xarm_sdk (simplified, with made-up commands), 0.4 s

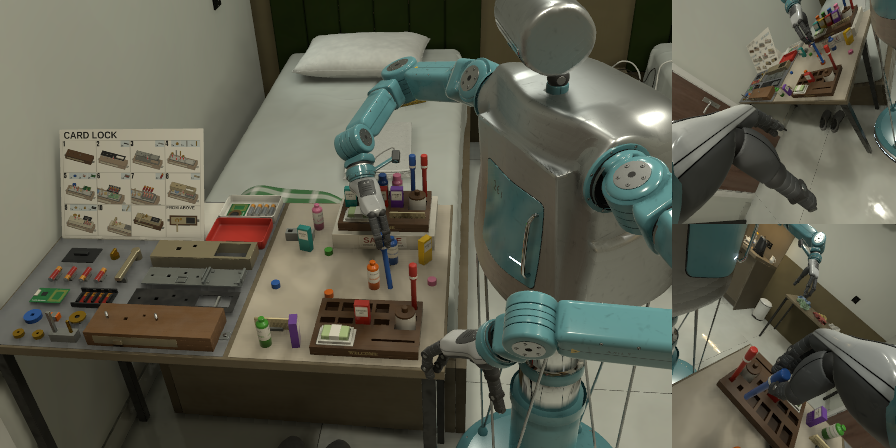R 322 -191 981, -6 20 -98, 26 95 18, 11, tips 15 32 125, 25 58 126, 7 58 126. L 376 305 1045, 0 0 -100, -47 88 0, 96, tips 15 12 123, 21 -106 124, 4 -106 125. Base. Camera 727 971 1854, -21 -80 -55, -95 31 -9
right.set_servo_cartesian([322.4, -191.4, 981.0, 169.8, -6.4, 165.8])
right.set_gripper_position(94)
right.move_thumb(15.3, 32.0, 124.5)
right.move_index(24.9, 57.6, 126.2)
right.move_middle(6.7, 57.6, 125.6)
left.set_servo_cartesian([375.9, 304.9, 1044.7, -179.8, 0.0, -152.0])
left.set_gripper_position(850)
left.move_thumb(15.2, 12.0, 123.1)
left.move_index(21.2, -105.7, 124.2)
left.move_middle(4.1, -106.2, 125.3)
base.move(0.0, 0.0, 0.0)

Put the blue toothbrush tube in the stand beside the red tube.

right.set_servo_cartesian([314.3, -163.2, 952.4, 169.5, -6.6, 166.3])
right.set_gripper_position(0)
right.move_thumb(16.3, 38.8, 122.7)
right.move_index(23.4, 53.7, 124.7)
right.move_middle(6.5, 54.8, 124.5)
left.set_servo_cartesian([375.9, 304.7, 1045.0, -179.7, 0.0, -152.0])
